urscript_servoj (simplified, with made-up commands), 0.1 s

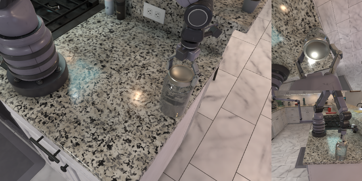R joints -20 49 90 0 41 119, 467 174 162, 0 0 -100, 99 -14 0, 76. Camera 600 -259 612, -35 53 -77, 81 58 3
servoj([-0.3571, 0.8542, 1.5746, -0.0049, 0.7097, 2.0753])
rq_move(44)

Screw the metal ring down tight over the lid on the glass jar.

servoj([-0.3591, 0.8614, 1.5765, -0.0052, 0.7008, 2.1386])
rq_move(71)
